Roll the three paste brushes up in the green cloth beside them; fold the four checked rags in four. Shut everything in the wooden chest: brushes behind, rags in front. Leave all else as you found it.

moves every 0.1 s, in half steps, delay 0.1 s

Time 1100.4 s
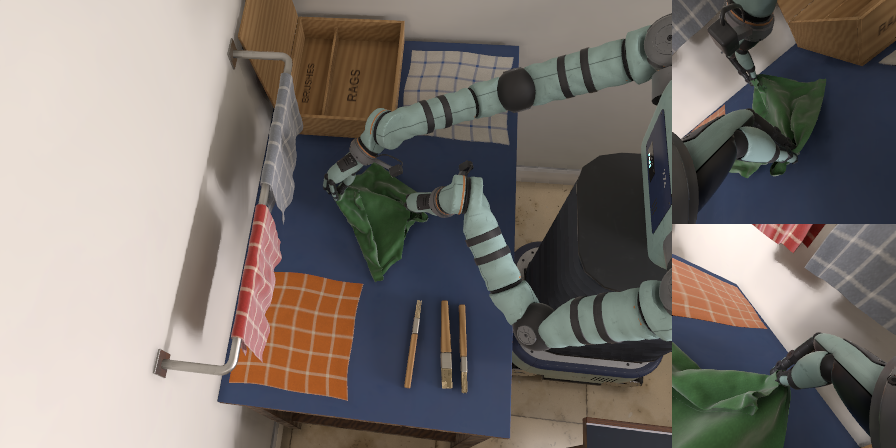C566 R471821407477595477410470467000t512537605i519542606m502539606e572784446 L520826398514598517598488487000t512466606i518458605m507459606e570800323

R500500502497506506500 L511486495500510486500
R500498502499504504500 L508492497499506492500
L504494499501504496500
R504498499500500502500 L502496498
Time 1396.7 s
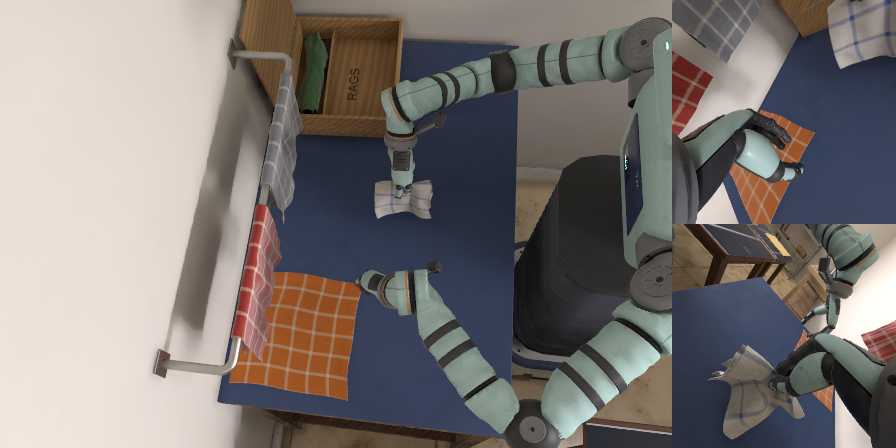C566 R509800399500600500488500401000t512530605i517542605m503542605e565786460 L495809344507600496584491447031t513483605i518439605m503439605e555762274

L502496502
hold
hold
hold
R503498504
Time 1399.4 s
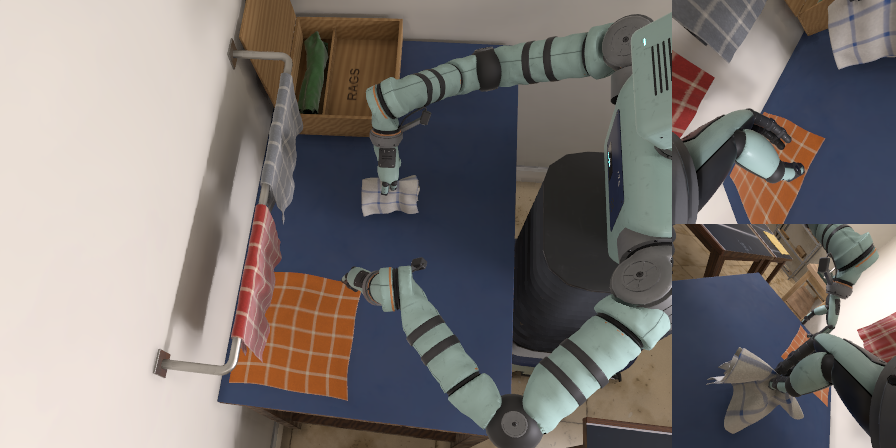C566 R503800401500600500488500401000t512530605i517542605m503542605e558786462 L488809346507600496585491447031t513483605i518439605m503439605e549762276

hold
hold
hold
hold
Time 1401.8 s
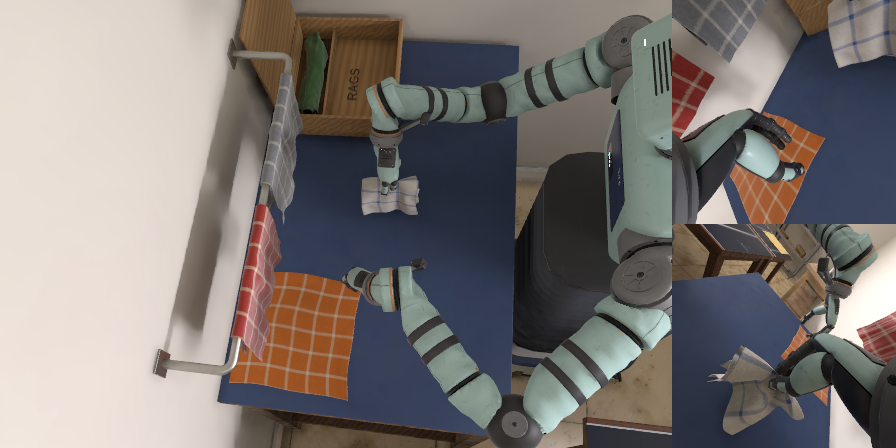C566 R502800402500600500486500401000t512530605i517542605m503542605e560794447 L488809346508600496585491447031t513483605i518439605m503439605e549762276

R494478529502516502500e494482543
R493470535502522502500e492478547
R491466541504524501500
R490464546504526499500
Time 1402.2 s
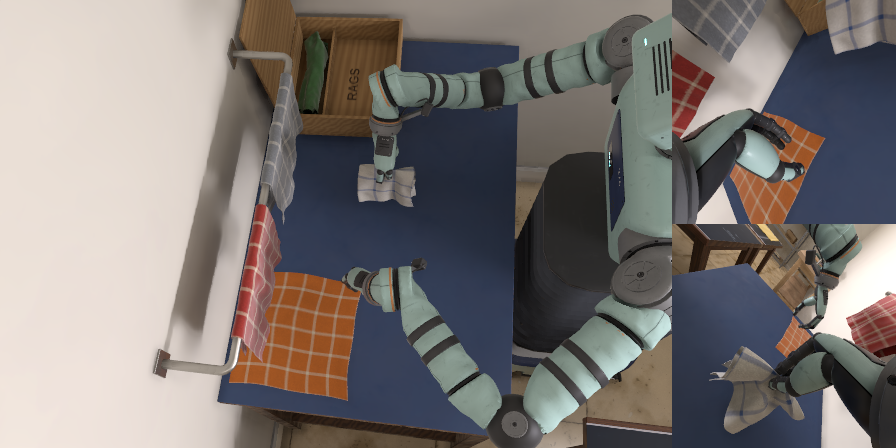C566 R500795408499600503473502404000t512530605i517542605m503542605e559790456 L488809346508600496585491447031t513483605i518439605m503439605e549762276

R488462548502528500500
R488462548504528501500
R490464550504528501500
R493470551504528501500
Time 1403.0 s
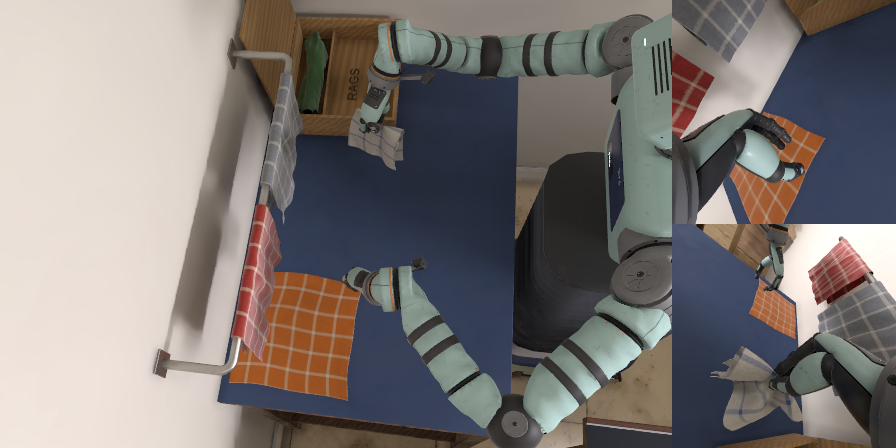C566 R495783431501600508435507424000t512530605i517542605m503542605e560783471 L488809346508600496585491447031t513483605i518439605m503439605e549762276

R504496560504528497500e512496531
R504496562504526497500e514496528
R504496562504526497500
R504496560504528497500
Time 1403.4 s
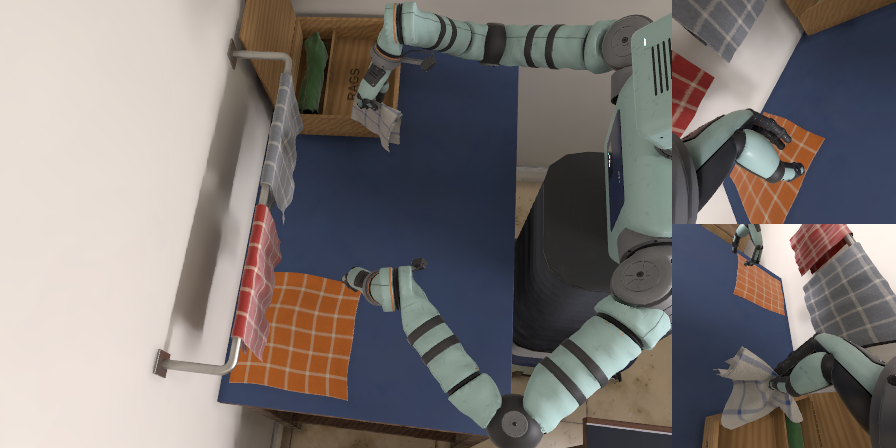C566 R495782444505599510421510439000t512530605i517542605m503542605e563782478 L488809346508600496585491447031t513483605i518439605m503439605e549762276

R506496560504528497500
R506496560504528497500
R504496560504528497500e511494519
R504494560504528497500e508494515
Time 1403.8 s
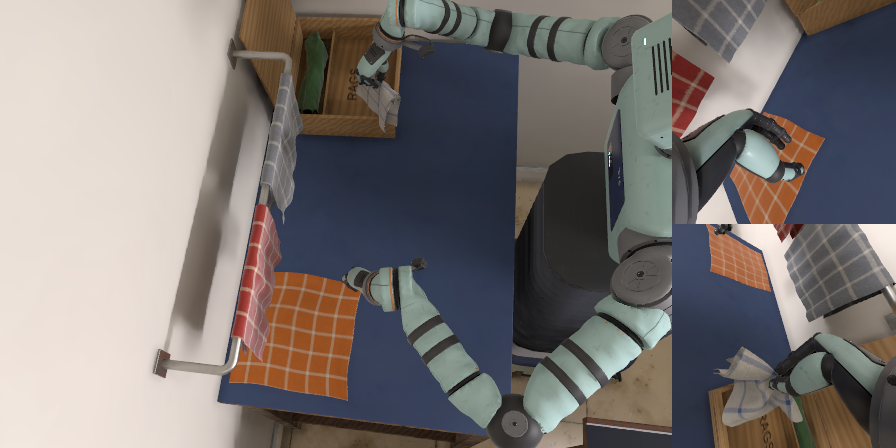C566 R496782458509599510410513458000t512530605i517542605m503542605e566780484 L488809346508600496585491447031t513483605i518439605m503439605e549762276

R504494560504526497500e510490517
R504496560504526497500e510490517
R504496562504526497500e510490517
R506498560504524497500e510492517
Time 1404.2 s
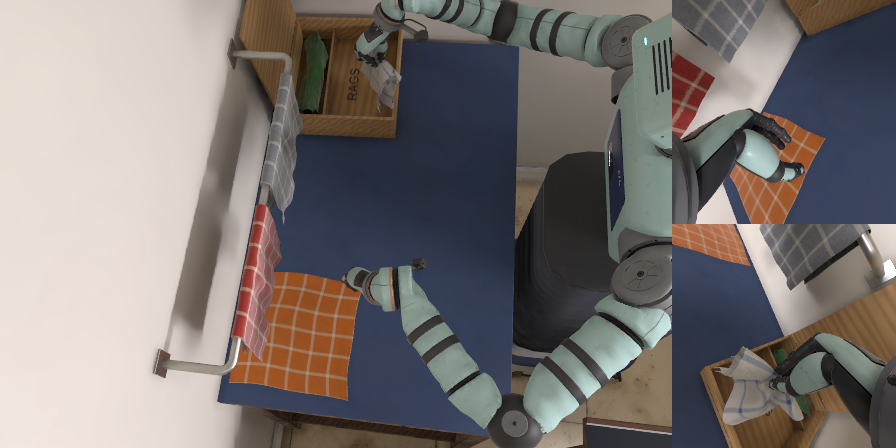C566 R496782471514599510404516478000t512531605i517542605m503542605e569778489 L488809346508600496585491447031t513483605i518439605m503439605e549762276

R508498559504524499500e510494515
R510498559504520499500e512496515
R510500559502518500500e512496513
R512502559500516500500e512498513
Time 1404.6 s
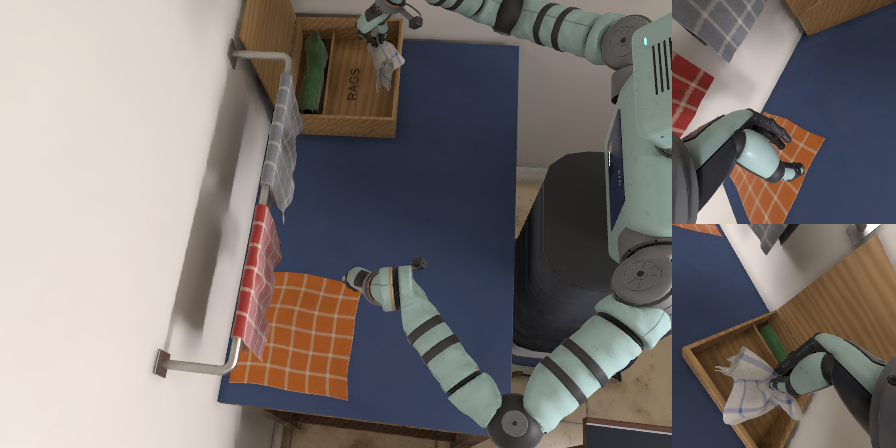C566 R497782485517598509402517495000t512531605i517542605m503542605e573777493 L488809346508600496585491447031t513483605i518439605m503439605e549761276

R514502559500514500500e512498513
R512502557502514500500
R511502553502512500500
R512500545502510500500
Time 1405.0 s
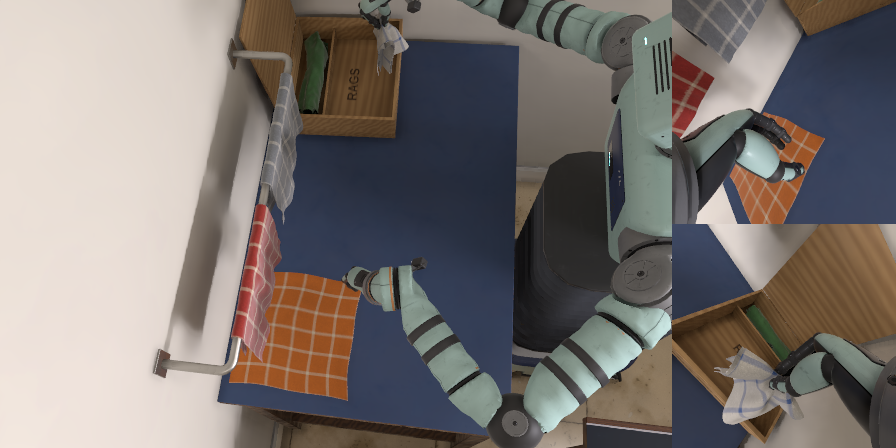C566 R500783498518598507402518506000t512531605i517542605m503542605e576777496 L488809346508600495585491447031t513483605i518439605m503439605e549762276

R509498535500510500500
R507498525
R506498515502504502500
hold
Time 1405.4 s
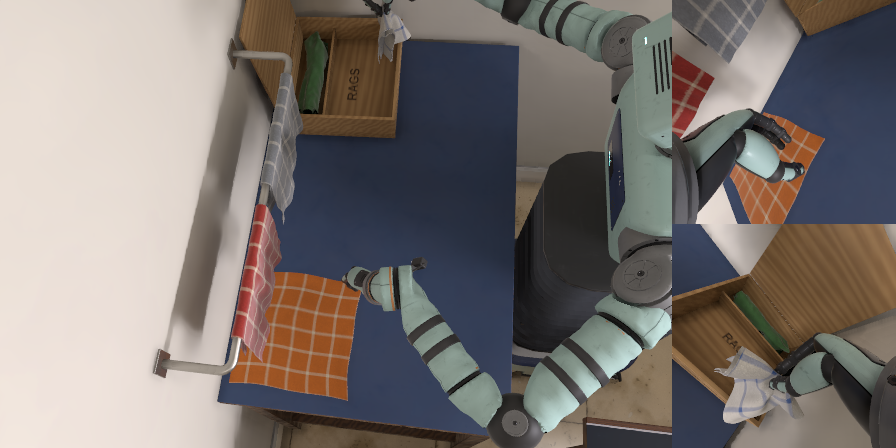C566 R501784506518598506402518511000t512531605i517542605m503542605e578776498 L488809346508600495585491447031t513483605i518439605m503439605e549762276

hold
hold
hold
hold
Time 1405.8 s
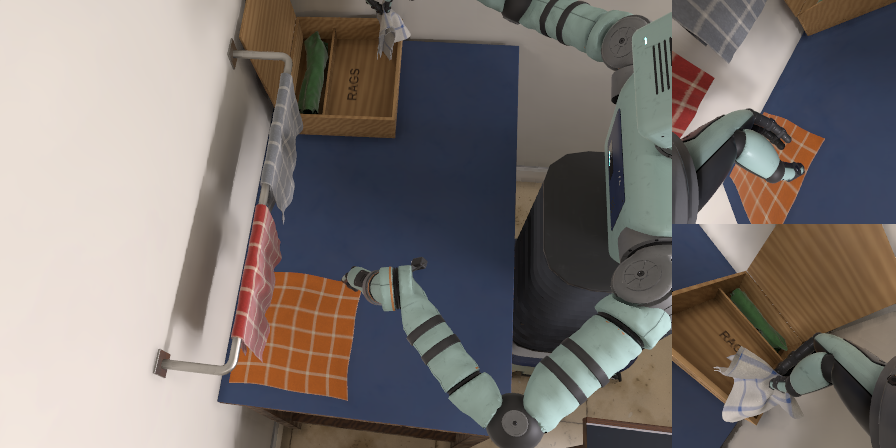C566 R501784506518598507402517512000t512531605i517542605m503542605e578776498 L488809346508600495585491447031t513483605i518439605m503439605e549762276

R502496498
hold
hold
hold
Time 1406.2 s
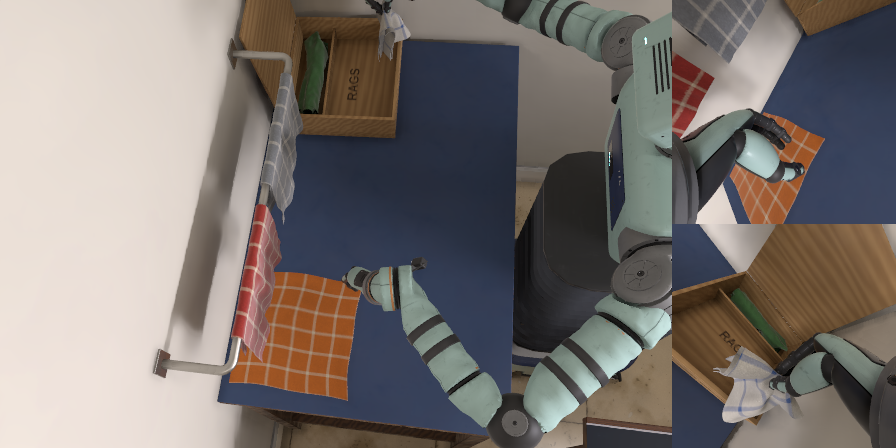C566 R501784506518598507402517512000t512531605i517542605m503542605e578776498 L488809346508600495585491447031t513483605i518439605m503439605e549762276

R496498499498500502500
R490500499499500504500
R480502501499500508500
R472506502497500510500
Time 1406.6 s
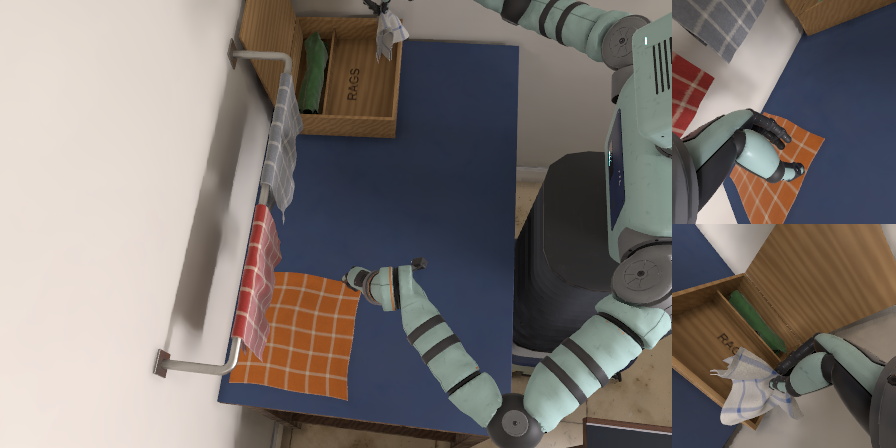C566 R498785506515599506402514512000t512531605i517542605m503542605e576776497 L488809346508600495585491447031t513483605i518439605m503439605e549762276

R472510502498500512500
R478514499500500512500
R488522500499500508500
R498528500499500506500
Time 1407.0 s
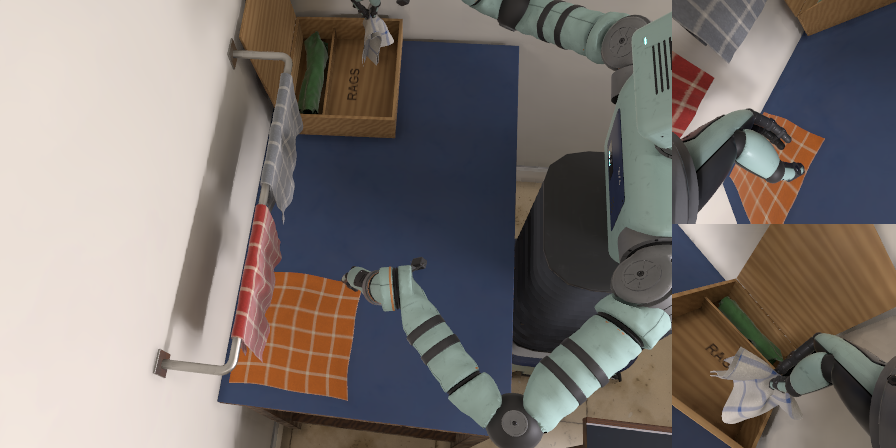C566 R492789506508600504401507512000t512531605i517542605m503542605e576779495 L488809346508600495585491447031t513483605i518439605m503439605e549762276

R504534499499500506500
R508534497
R516530496498500502500
R522524497498502500500
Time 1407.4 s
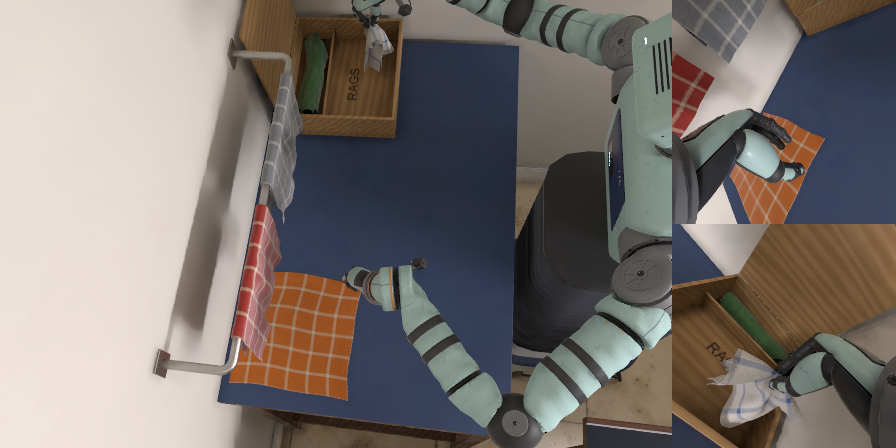C566 R493797506505600503401504512000t512531605i517542605m503542605e580784495 L488809346508600495585491447031t513483605i518439605m503439605e549762276

R526522497498502498500e516522496
R528520496497500496500
R528520496497500494500
R526520497
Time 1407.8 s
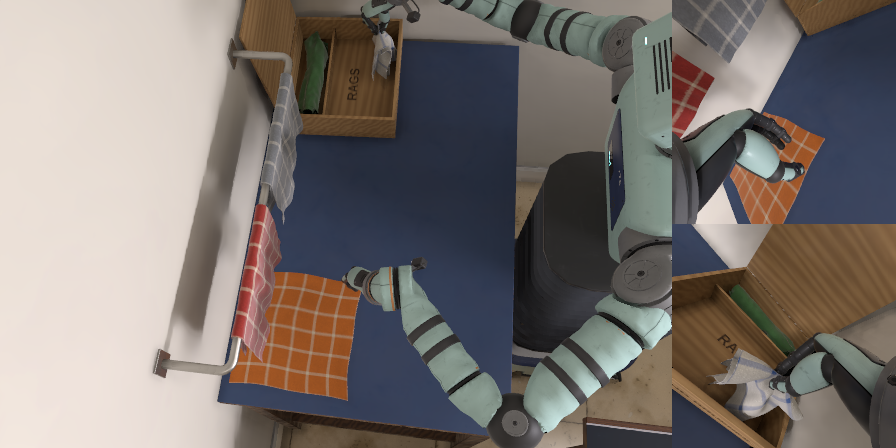C566 R499802506507600502401507513000t512531605i517542605m503542605e585789495 L488809346508600495585491447031t513483605i518439605m503439605e549762276

R518520496497500496500
R510520497497500494500
R498522500499500492500
R486520502499500492500
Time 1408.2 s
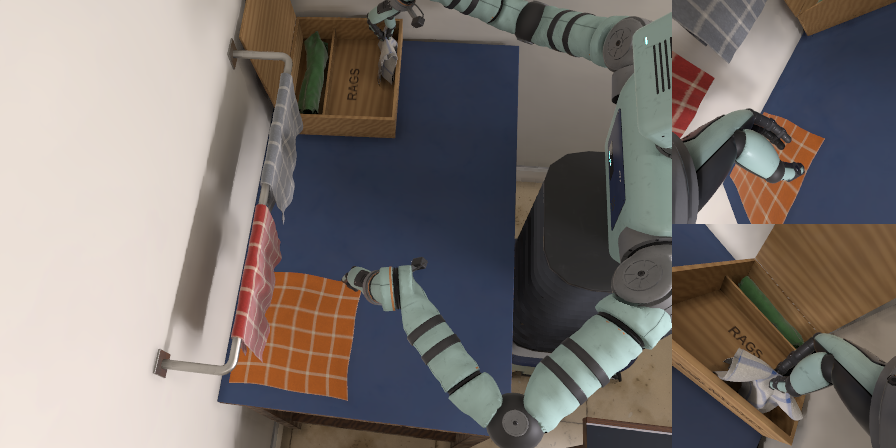C566 R501808505511599500401511512000t512531605i517542605m503542605e586790494 L488809346508600495585491447031t513483605i518439605m503439605e549762276

R480518501499500494500
R480516501499500496500
R478514503500500498500
R478514503502500498500
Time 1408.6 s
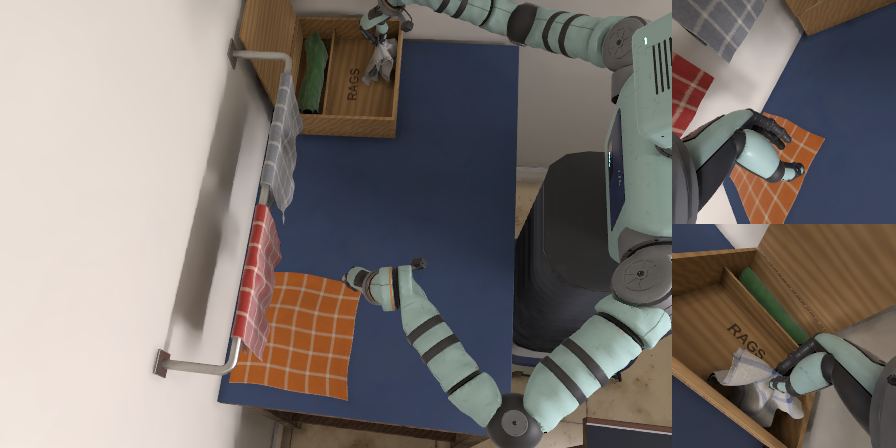C566 R496812506515599499402515512000t512531605i517542605m503542605e581788492 L488809346508600495585491447031t513483605i518439605m503439605e549762276

R478514501
R478514501500500500500
R476514503500500498500
R478514503
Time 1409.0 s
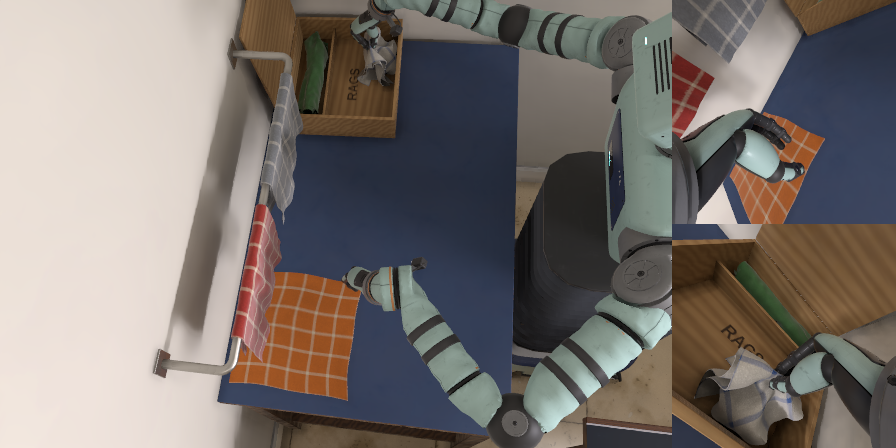C566 R490817507517598499402517512000t512531605i517542605m503542605e575786489 L488809346507600495585491447031t513483605i518439605m503439605e549762276

R480516501
R482516502
R484514502501500504500
R486514502
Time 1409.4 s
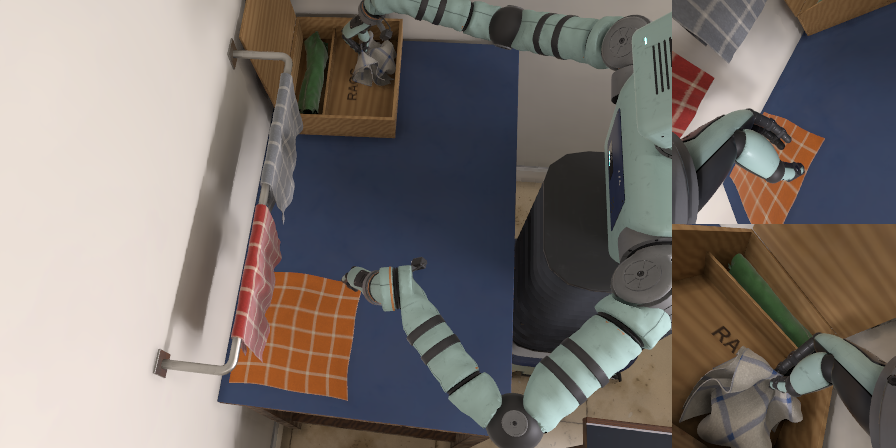C566 R486821507517599499402517512000t512531605i517542605m503542605e571784487 L488809346508600495585491447031t513483605i518439605m503439605e549762276

R486514502503500504500
R486516500
R486516500501500504500
R488512500501500506500
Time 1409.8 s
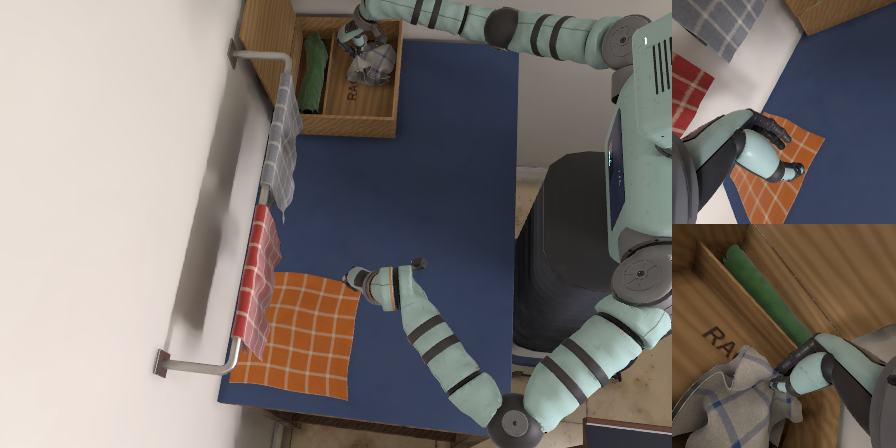C566 R482825508515599500402515512000t512531605i517542605m503542605e568782485 L488809346508600495585491447031t513483605i518439605m503439605e549762276

R492512501501500506500
R494512501501500508500
R494512499501500508500
R496510499501500506500
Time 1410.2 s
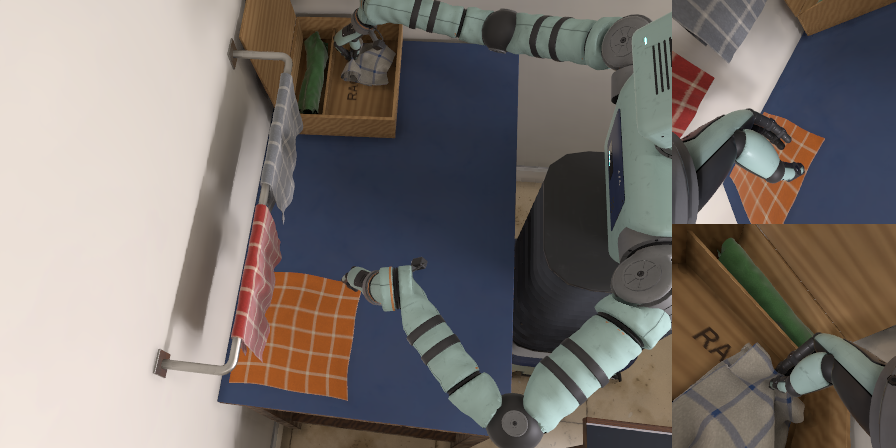C566 R479829508510600500401510512000t512531605i517542605m503542605e568783484 L488809346508600495585491447031t513483605i518439605m503439605e549762276

R498506500501500506500
R500504500
hold
hold
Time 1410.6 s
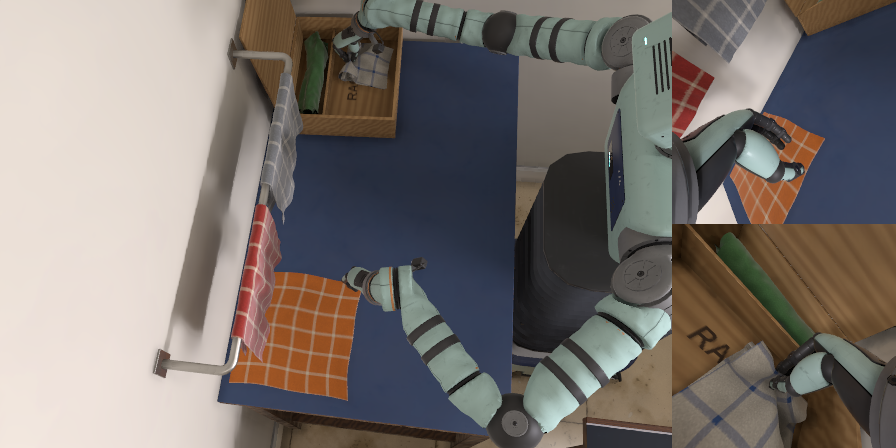C566 R478830508507600501401507512000t512531605i517542605m503542605e568783484 L488809346508600495585491447031t513483605i518439605m503439605e549762276

hold
Rt502516494
Rt502510496i500495498m501500499
Rt501498499i501509501m500510500
Rt501491499i501515500m500513500
Rt500488500i501518500m500515500
Rt500490500i500511499m500512500
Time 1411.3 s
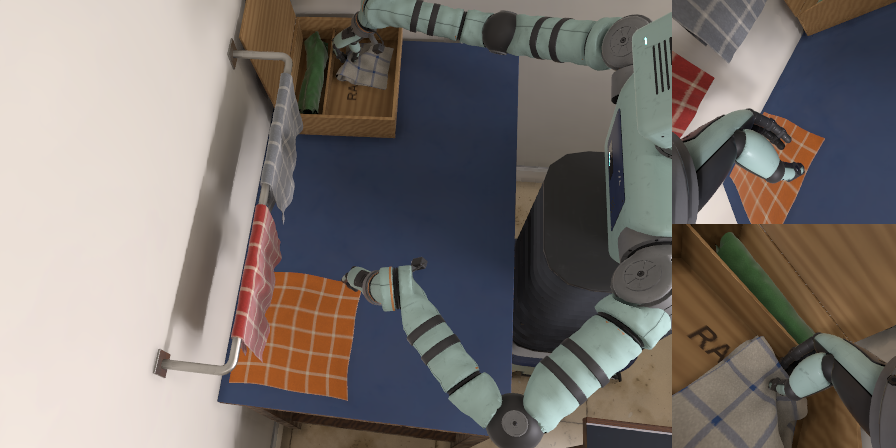C566 R479831508507600501401507512020t513522604i518557606m503553605e568784484 L488809346507600495585491447031t513483605i518439605m503439605e549762276

Rt500496500m500511500
Rt500499500m500508501
Rm500507501
Ri500499500
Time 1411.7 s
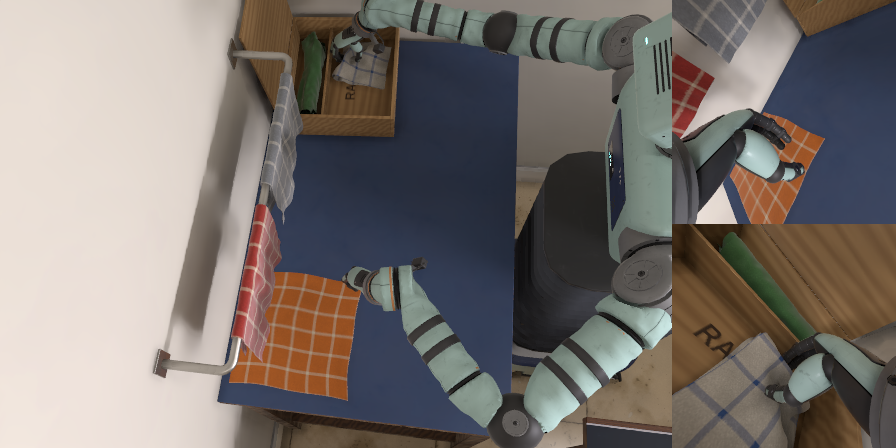C566 R479831508507600501401507512026t513520604i518559605m503559605e568784484 L488809346507600495585491447031t513483605i518439605m503439605e549762276

hold
hold
R500494498
hold
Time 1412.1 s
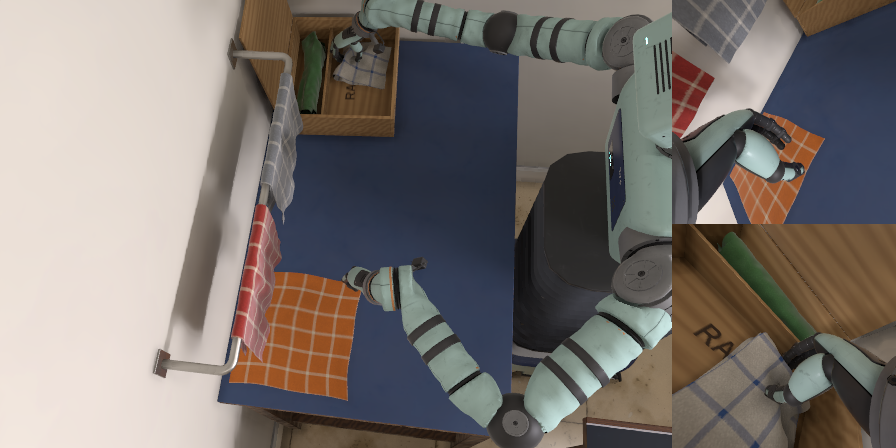C566 R479830508507600501401507512026t513520604i518558605m503560605e568784484 L488809346507600495585491447031t513483605i518439605m503439605e549762276

R498494498
R498492498m501502500
R498490498
R498486498m501501500
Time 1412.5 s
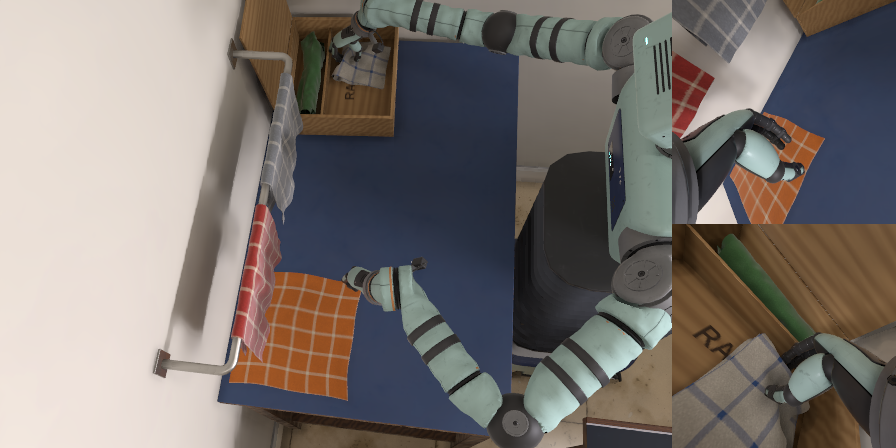C566 R478830508507600501401507512027t513520604i518558605m504561605e567783483 L488809346508600495585491447031t513483605i518439605m503439605e549762276

R498484498m500501501
R498482498m500500501
R498482498
R498480500m499498500
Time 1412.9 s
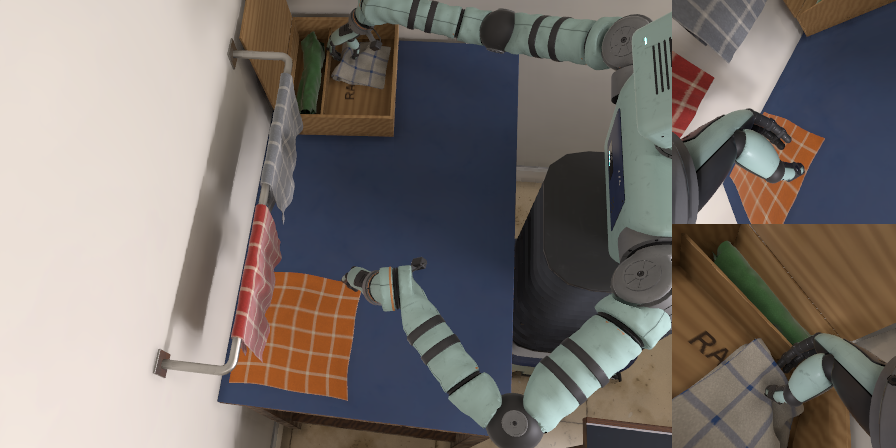C566 R476826508507600501401507512027t513520604i518558605m504561606e566781483 L488809346508600495585491447031t513483605i518439605m503439605e549762276

R498478500
R500476498m500498499
R500472498
R501470496
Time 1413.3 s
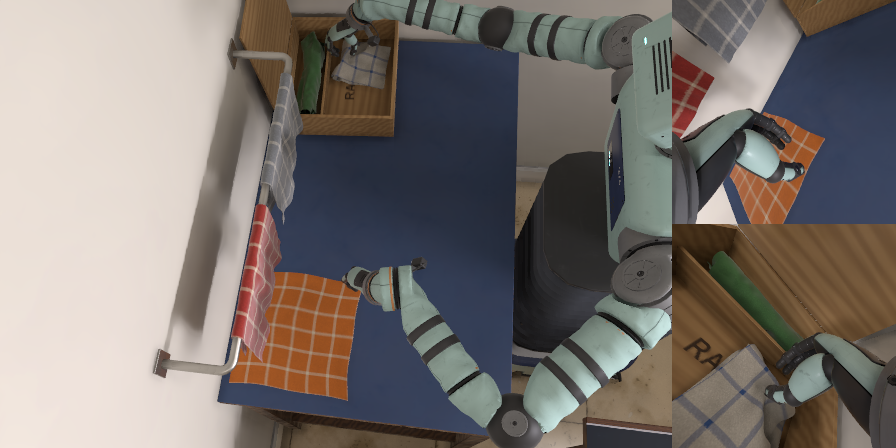C566 R476822508507600501401507512026t513520604i518558605m504559605e565779484 L488809346508600495585491447031t513483605i518439605m503439605e549762276

R503468494
R506466487
R510462481
R511460478498500500500
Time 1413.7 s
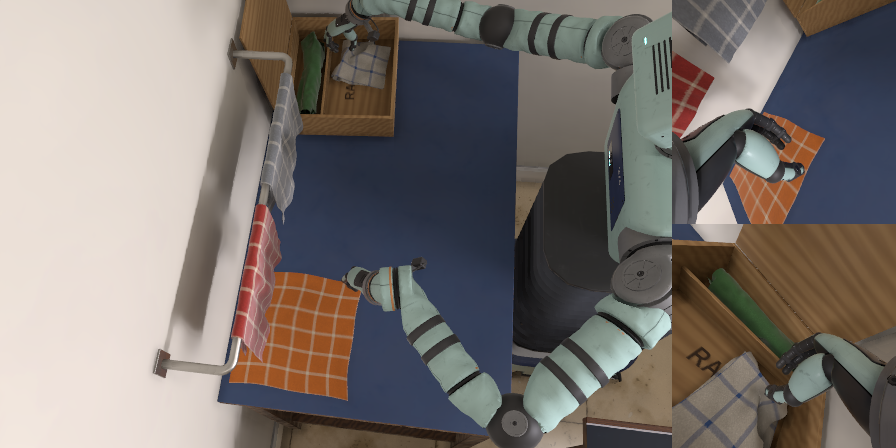C566 R476815506507600501401507512026t513520604i518558605m504559605e567780485 L488809346508600495585491447031t513483605i518439605m503439605e549762276

R513458476
R513460476498500500500
R509464477
R508472483
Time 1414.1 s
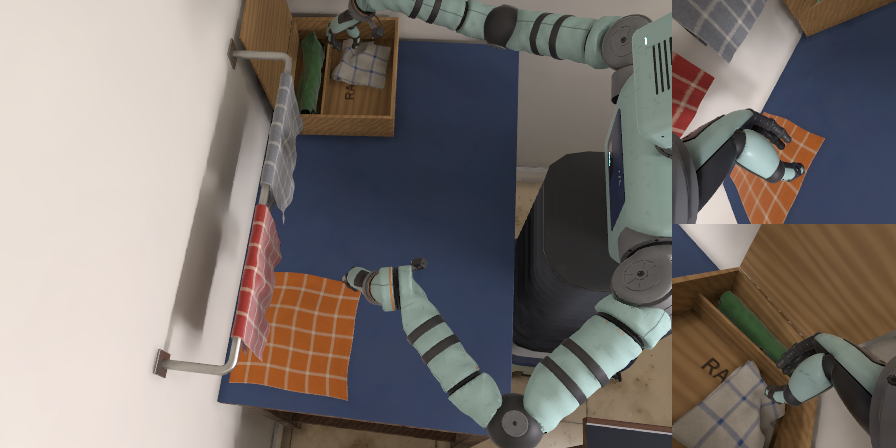C566 R478807501507600500401507512026t513520604i518558605m504559605e568781485 L488809346508600495585491447031t513483605i518439605m503439605e549762276

R507482489
R503490496
hold
hold
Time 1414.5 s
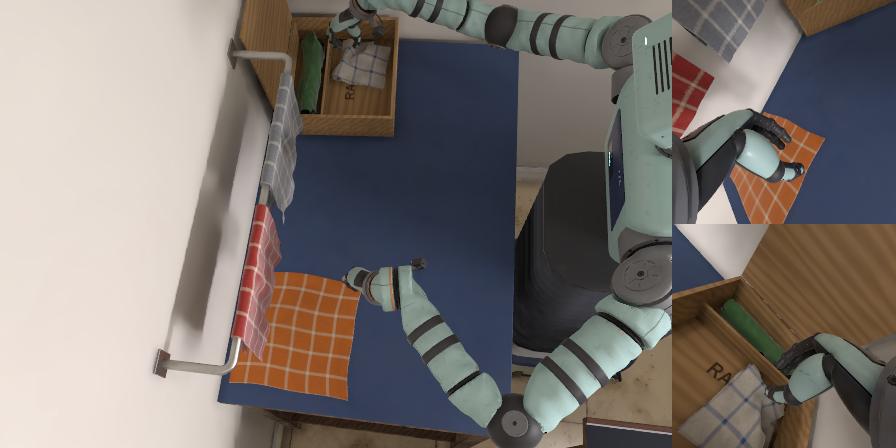C566 R479805500507600499401507512026t513520604i518558605m504559605e568781486 L488809346508600495585491447031t513483605i518439605m503439605e549762276

R502500502500500502500t500497500i500504500m500504500
R503504504501502504500t500493500i500507500m500507500
R501512510501502508500
R500518514501504510500
R500520516502504512500
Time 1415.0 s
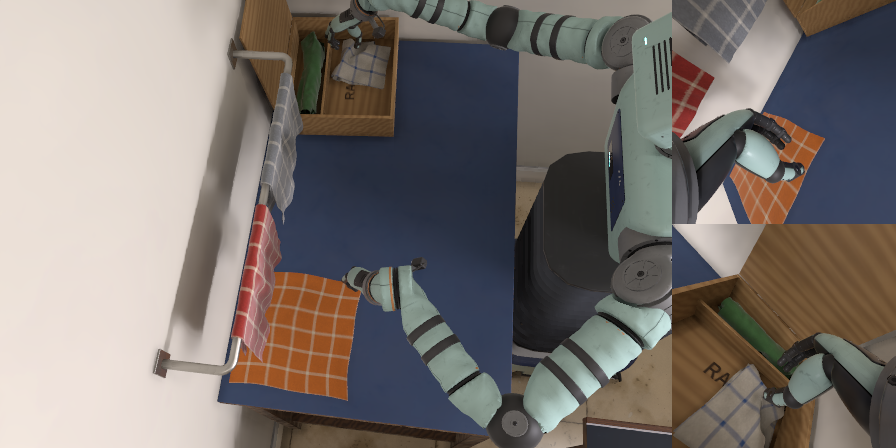C566 R478808501503600500401503513038t513514604i518564605m504565605e570783486 L488809346508600496585491447031t513483605i518439605m503439605e549762276

R502524518502504512500
R500524518502504512500
R500524518502504512500
R500522516502504514500
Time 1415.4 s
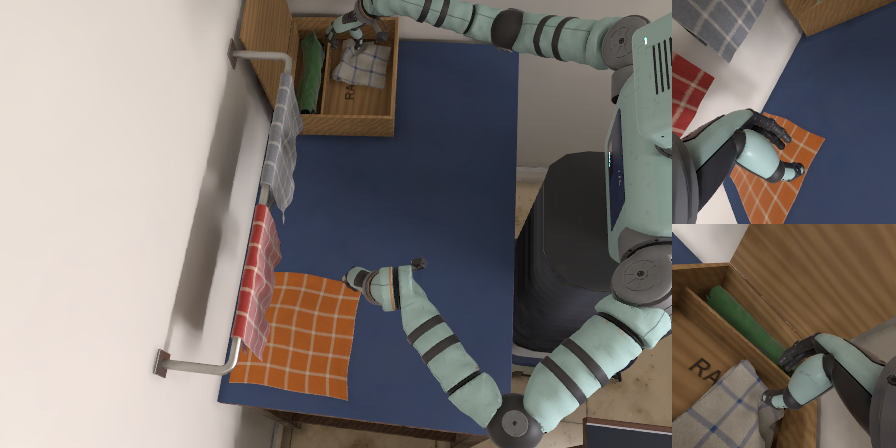C566 R477814505494600501402494517039t513513604i518565605m504566605e574787487 L488809346508600495585491447031t513483605i518439605m503439605e549762276

R500522514504504512500
R501520510503502508500
R503518506501502506500
R502516502
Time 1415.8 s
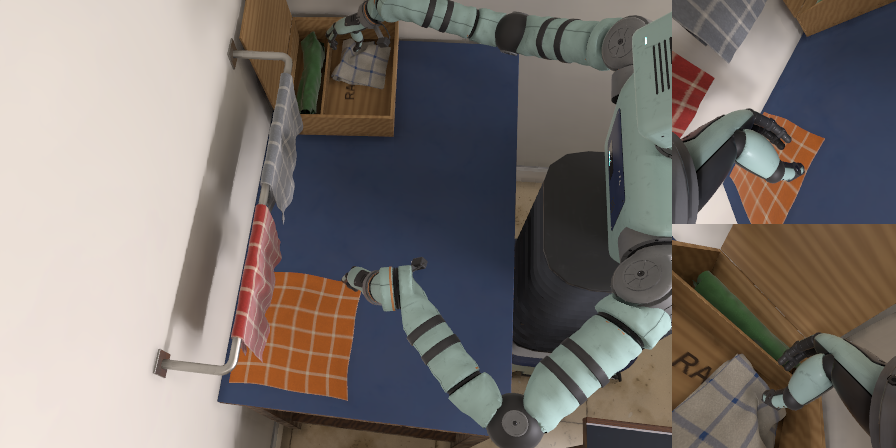C566 R477819508487599503403487519039t513513604i518565605m504566605e576790487 L488809346508600495585491447031t513483605i518439605m503439605e549762276

R502516500
R502516500
R502514500
R504514499
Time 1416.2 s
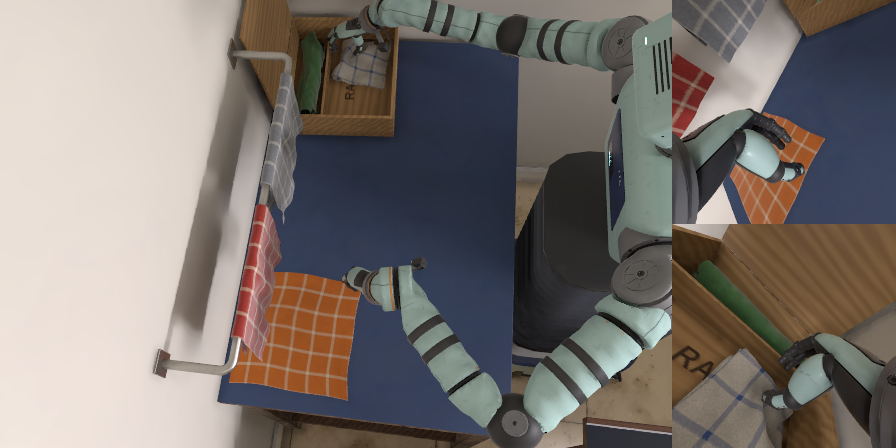C566 R477823509486599503403486519039t513513604i518565605m504566605e577791486 L488809346508600495585491447031t513483605i518439605m503439605e549762276

R504514497
R502514498
R502516500
R502514500
